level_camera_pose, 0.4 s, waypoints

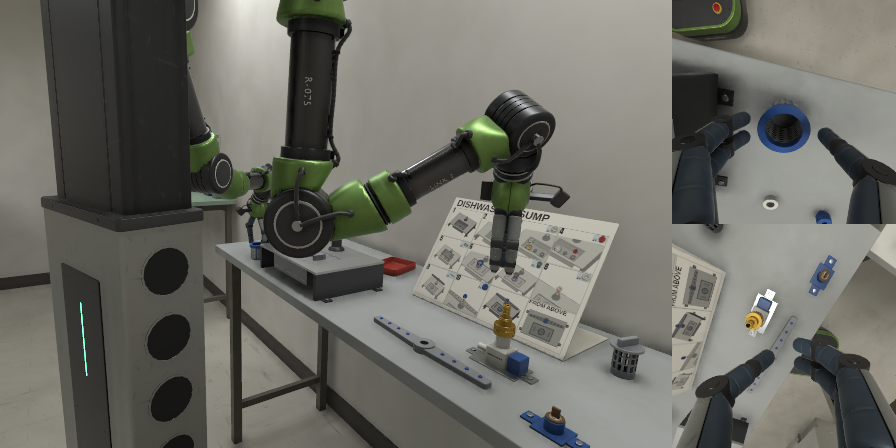R 289 191 693, 0 100 0, -39 0 -92, 20, tips 0 -19 146, 12 18 147, -12 18 147. L -255 353 1424, 0 100 0, -67 0 75, 74, tips 0 46 146, 12 -44 147, -12 -45 147. Base. Camera 413, 1 19 98, 100 -4 0
R572548423500600500461500408020t500500500i500500500m500500500 L436588606500600500433500575074t500500500i500500500m500500500 B500500500

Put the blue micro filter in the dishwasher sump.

L436589606500600500433500575074t500501500
